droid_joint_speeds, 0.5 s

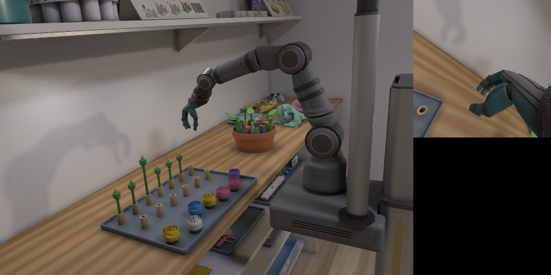R joints -4 13 -3 95 -18 37 29, 563 -15 177, 1 -1 -100, 95 -30 1, 30, tips 13 18 105, 20 61 105, 5 61 105. Torso joints 539. Base. Camera -167 1029 524, 51 -81 -30, -85 -51 -8

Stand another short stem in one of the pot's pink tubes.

[-0.31, -0.01, 0.10, 0.09, -0.22, 0.00, 0.34, 0.62, 0.000, 0.000, 0.000, 0.000, 0.000, 0.000, 0.000, 0.000, 0.000, 0.000, 0.000, 0.000, 0.000]
